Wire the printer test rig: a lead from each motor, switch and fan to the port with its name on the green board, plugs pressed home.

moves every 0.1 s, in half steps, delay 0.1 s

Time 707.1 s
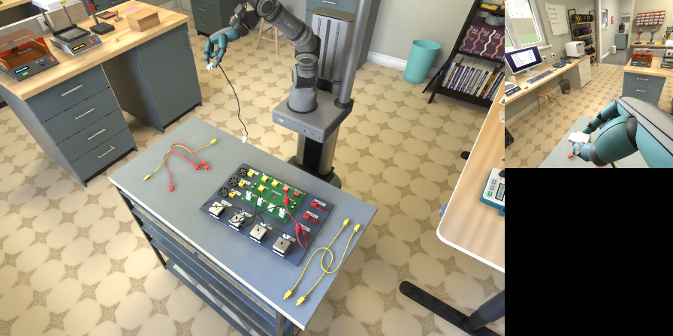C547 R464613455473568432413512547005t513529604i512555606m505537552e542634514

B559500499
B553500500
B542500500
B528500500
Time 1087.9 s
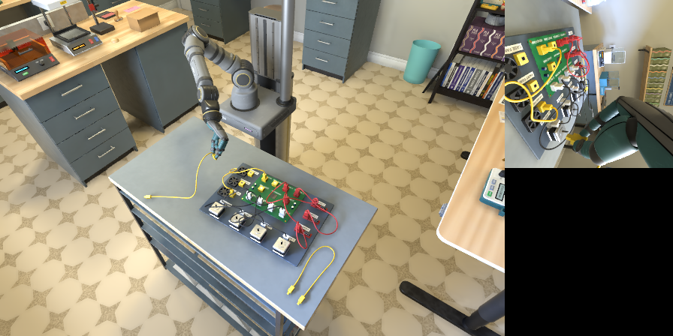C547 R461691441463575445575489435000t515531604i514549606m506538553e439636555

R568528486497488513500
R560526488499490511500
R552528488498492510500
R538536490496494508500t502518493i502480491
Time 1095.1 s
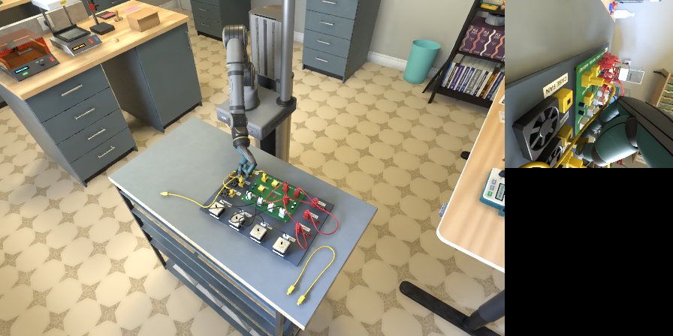C547 R480717436457564437581497442000t510530604i513548606m506538553e479628534

hold
Rt503509497
hold
hold
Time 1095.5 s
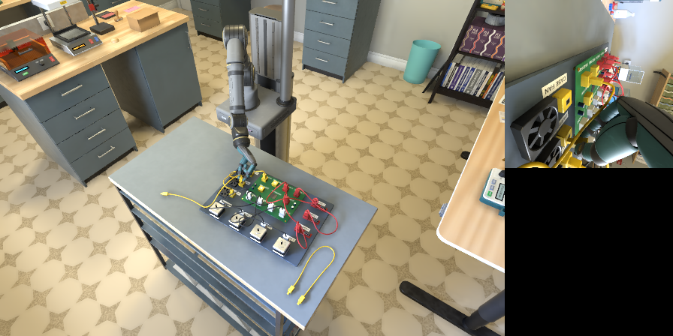C547 R481716436457564437581497442001t511529605i514548606m506538553e479628534

hold
R498496501
R498492501t502509498i501491497
R498490501t502508498m500500501
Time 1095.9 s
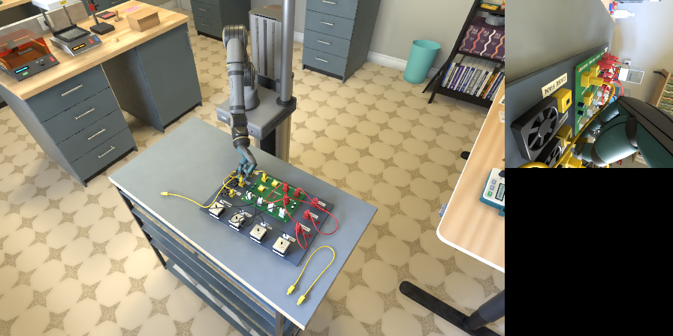C547 R481716436457564437581498442001t511529604i514548606m506538553e479628534

R497490500
R500494497503500497500t502508498i501492497m500500502
R501496494505500493500
hold
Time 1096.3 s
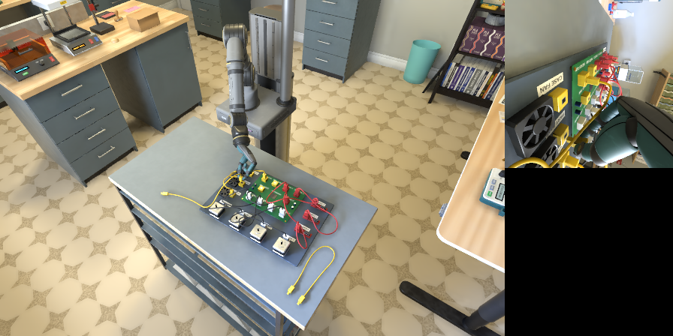C547 R481715436457565437581497442001t511529605i513548606m506538554e478628535

R499500498t501508498i501492498m500500501
R497504500502498499500
R498506501
R497508500
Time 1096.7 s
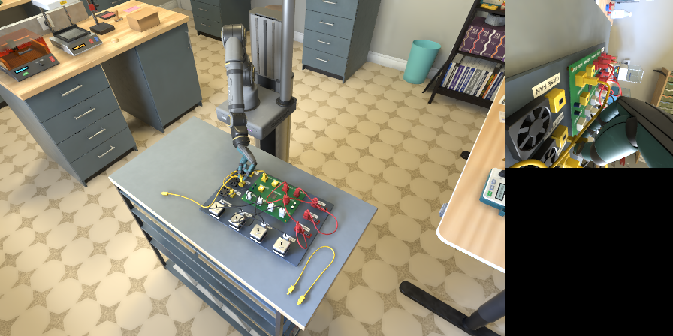C547 R481715436459567438582497442002t512529605i513549606m506538555e477628535

R498506501
R498504501m500499501
hold
R497502500
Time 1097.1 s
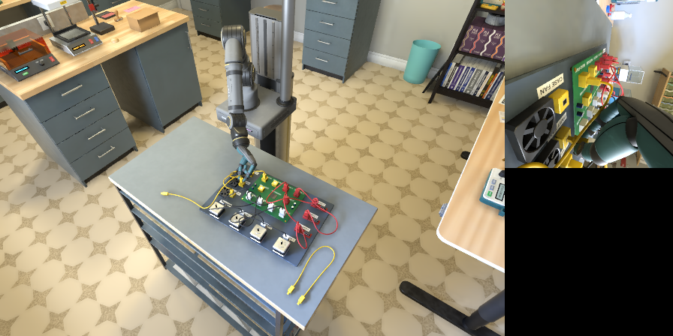C547 R481716436459567438582497443001t511529605i513548606m506537555e477628534

Rt502509498i502490497
Rt502510497i502489496m500501499
Rt502511497i502488496m500501498
Rt502512496i502487495
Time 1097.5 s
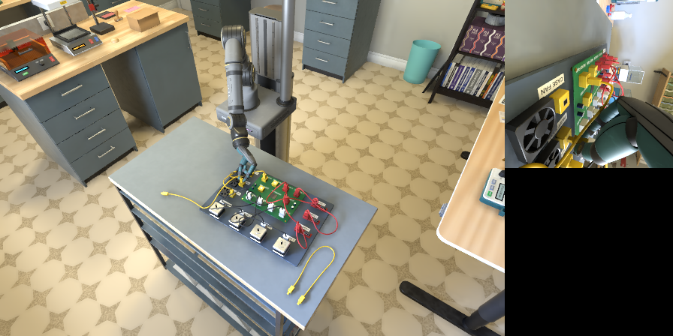C547 R481716436459567438582497443001t511529605i513548606m506537556e477629534

R498500501502500499500t502513496i502486495m500500498
R500500500512500493500
R499500498521502485500i502487495
R496500498523502484500t503511497i502489496
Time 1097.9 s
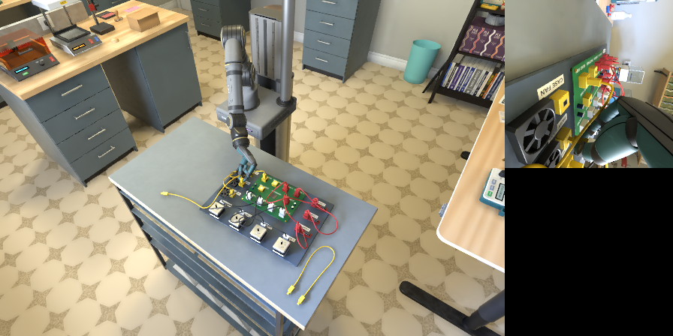C547 R481717436460569439582497443001t511529605i513548606m506537554e476628534

R493502498520502486500t503510497
R501522504522500490500t503511497
R498512501520500489500t503512497i502487496
R495498494518502488500
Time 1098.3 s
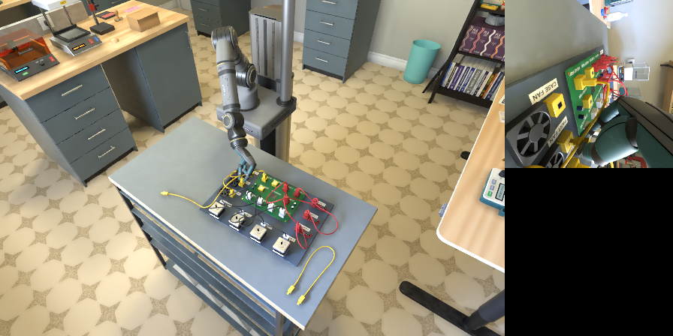C547 R481718436466580450581498442001t510529605i513548606m506537553e467630534

R486478486519504482500
R487480487524504478500t504513496
R492488493530502476500t503513496m500501499
R497494497531500478500t503510497i502491497
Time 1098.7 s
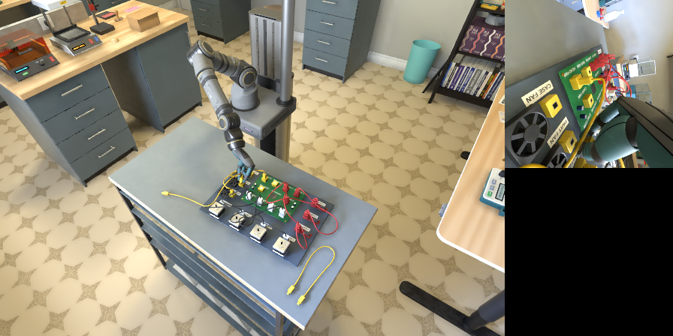C547 R480717435473588462580499440001t510529605i513548606m506537553e442645533

R497498497532500476500t502508498i501492498m499500501
R496498495532500476500m499499503
R496498495532502476500
R496498495531502478500m500499503
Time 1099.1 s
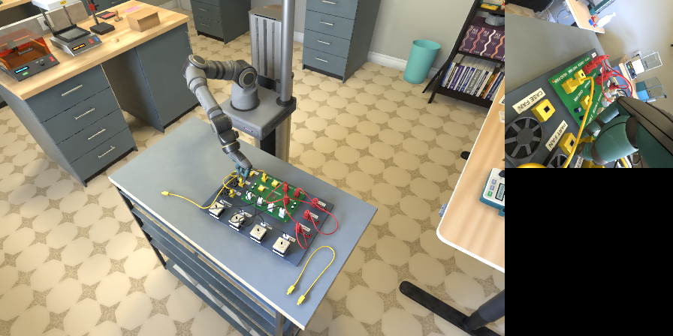C547 R480716435486597480579499439002t511529605i513548607m505538554e436656529

R495500497531502478500e505544468
R496500498523500484500
hold
hold
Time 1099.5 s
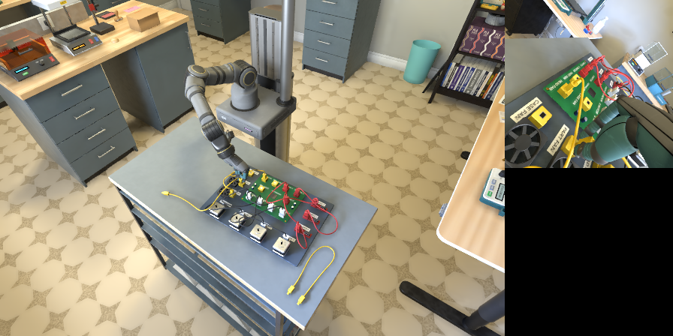C547 R480716435499600498579500438001t510528605i513548607m505537556e436664524

hold
hold
hold
R500498500500502500500t503510498i502490497
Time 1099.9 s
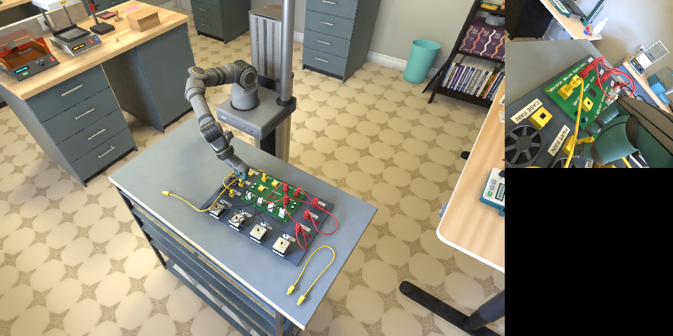C547 R480717435499600500579501439001t510528605i513548607m505537557e436664524

Rt503511497i502489496m500500499
R498500501t503512497m500501499
R498502501500502500500m500501498
hold
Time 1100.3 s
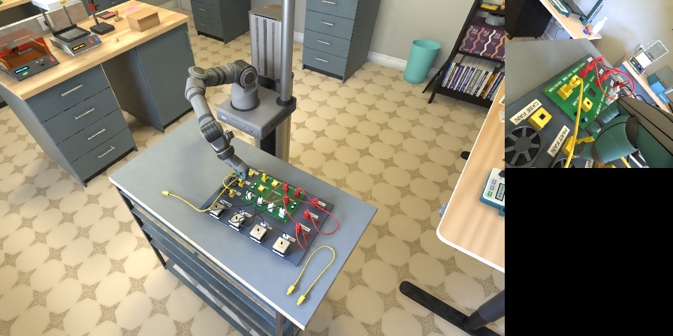C547 R480717435499600500578501438001t511528606i514547606m505537556e436664524

R498502501
R498502501
R498504501
hold
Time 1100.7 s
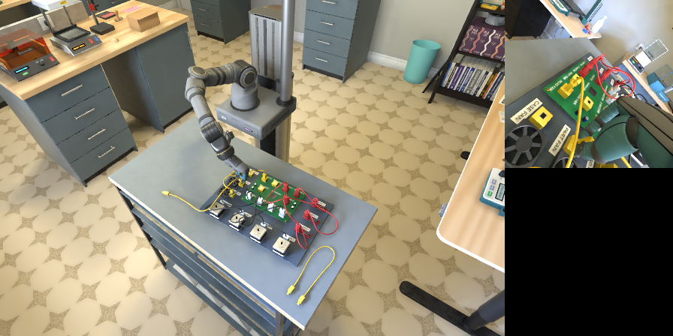C547 R480717435499600500578501437001t511529605i514548606m505538555e436664524

hold
hold
R498500501495504504500t503513496i502488496m500500499
R500500503491508508500
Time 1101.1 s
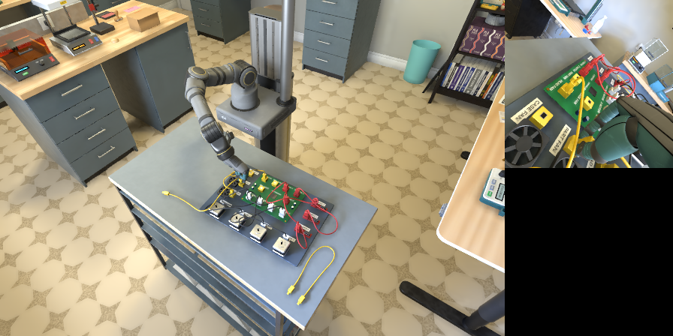C547 R480718435499600500578501437001t511529605i514548606m505538554e436664524

R501500504486510509500
R501502504486510509500i501487496m500500499
R501502504t503514496i502485495
R500502503t503516495i502483494
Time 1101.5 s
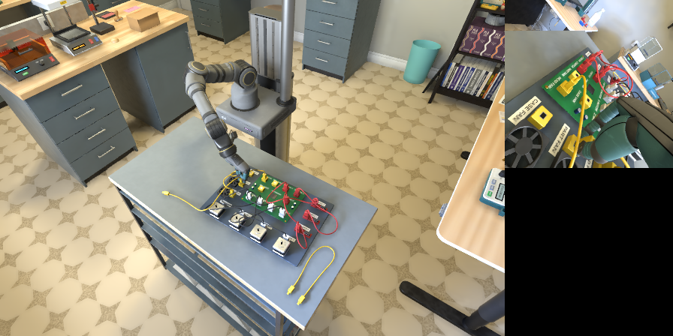C547 R480718435494600493574500433001t511529605i513548607m505538554e436660526

Rt503518494i503481493
R498502501t504519493i503480492
Rt504521492i504478491
R498502501t505522492i502478490
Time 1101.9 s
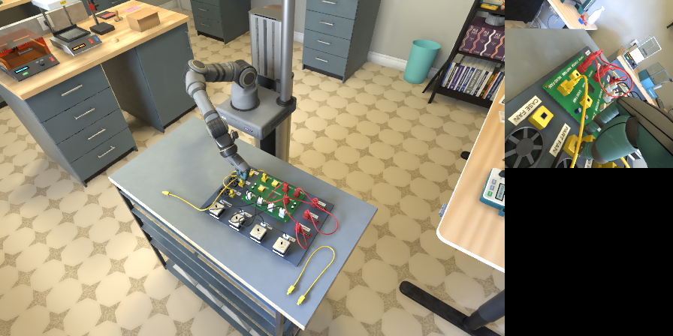C547 R480718435493599492574499432000t510530605i515547607m505538553e436659527

hold
hold
R497502503499504498500
R497502503496508495500
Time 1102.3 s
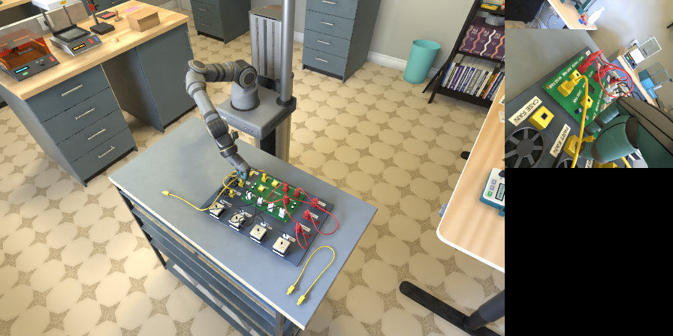C547 R481718435493599492574499432000t509529605i514547606m505538553e436659527

R495504504495512494500
R495504504495510494500
R494506502498502494500
R496506501500494497500
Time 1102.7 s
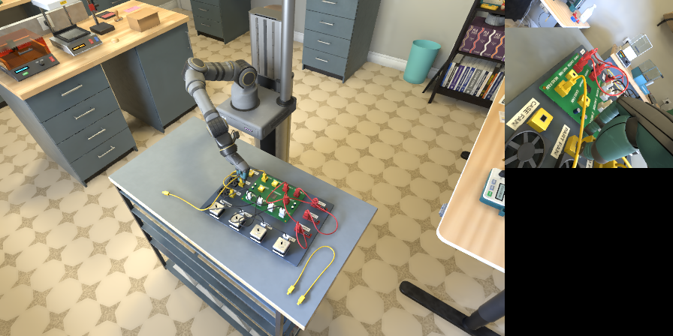C547 R481718435496599489569495428000t509530605i514547606m505538553e435658529

R496506501500492500500
R497506500
R497506500500498500500
hold
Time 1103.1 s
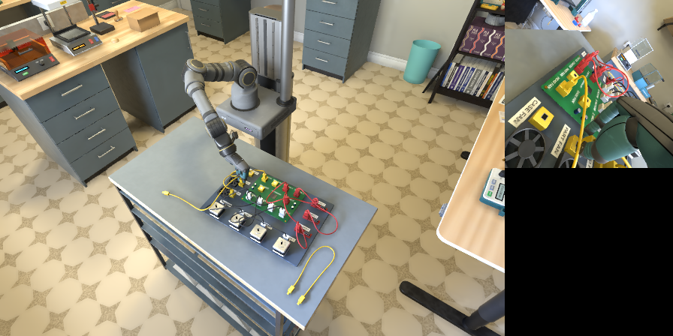C547 R480718435497599489572494431000t509530605i514547606m505538553e434659529

hold
R498506501500502500500
R498504501500506500500t505519493i503481492
R497504503500508500500i503482493
R498504501503508500500t505517494
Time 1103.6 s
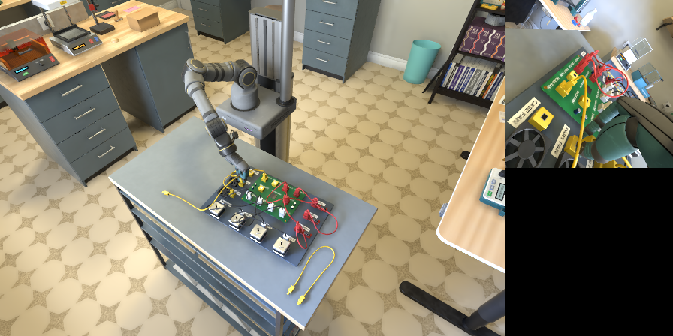C547 R480718435497599488571494430000t509530605i514547606m505538553e434659529

Ri503483494
R497506500t505516495i503483494
hold
R497508500500500500500
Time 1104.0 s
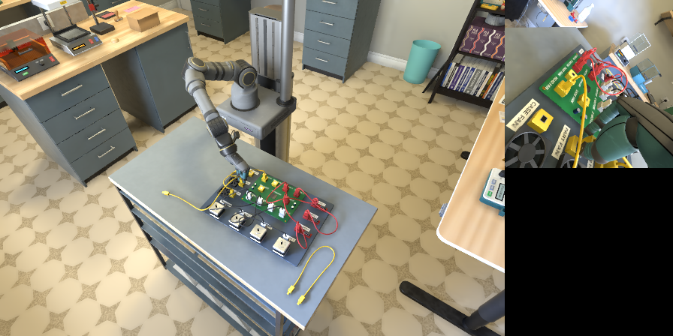C547 R481718435497599489568495427000t508530605i513548607m505538553e435657529

hold
hold
hold
R496506501500504500500t505518494i503482493
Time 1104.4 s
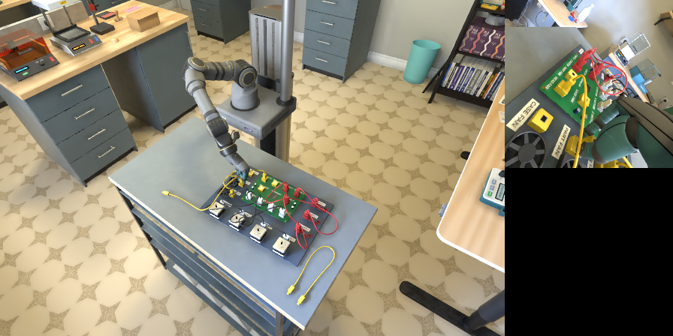C547 R481718435497599489568494427000t508530605i513547607m505538553e435657529

R496508501500508500500i503481493
R497508500500510500500
R498508501502510499500
R498510501503504500500t506518494
